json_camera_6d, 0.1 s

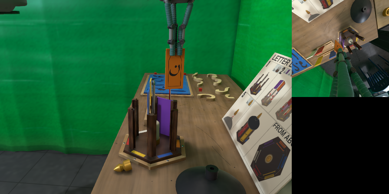R 87 -136 664, 1 94 34, 17 33 -93, 8. Base. Camera 383, 0 -94 -34
{"arm": {"position": [0.087, -0.136, 0.664], "rotation": [0.986, -0.063, 0.154, 0.167, 0.331, -0.929], "gripper": 0.008}, "base": [0.000, 0.000, 0.000]}

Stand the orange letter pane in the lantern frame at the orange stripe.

{"arm": {"position": [0.087, -0.127, 0.643], "rotation": [0.843, -0.181, 0.507, 0.539, 0.279, -0.795], "gripper": 0.000}, "base": [0.000, 0.000, 0.000]}
